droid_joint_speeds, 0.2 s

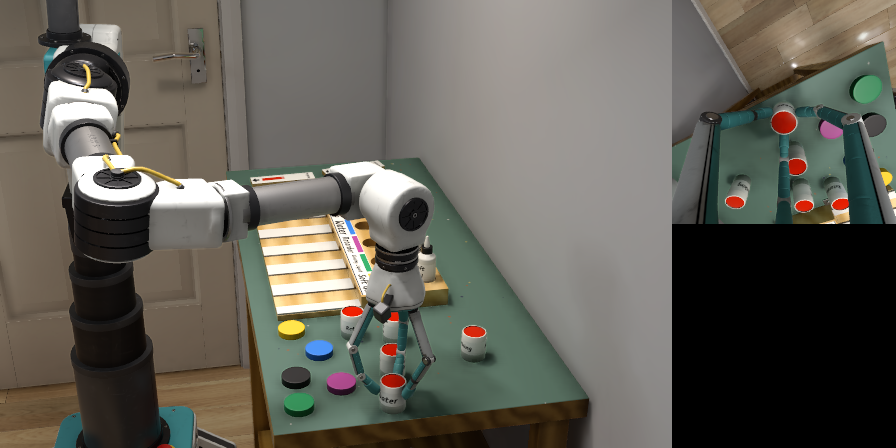R joints 79 79 -82 106 85 -85 -101, 498 -507 40, 0 0 -100, -62 79 0, 37, tips 0 -26 199, 22 13 199, -21 12 199. Torso joints 326. Base. Camera 316 -1632 842, 8 90 -43, 100 -9 -1

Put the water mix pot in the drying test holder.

[0.00, 0.00, 0.00, 0.00, 0.00, 0.00, 0.00, 0.89, 0.000, 0.059, -0.014, -0.067, -0.040, -0.019, 0.070, -0.042, -0.020, 0.000, 0.000, 0.000, 0.00]
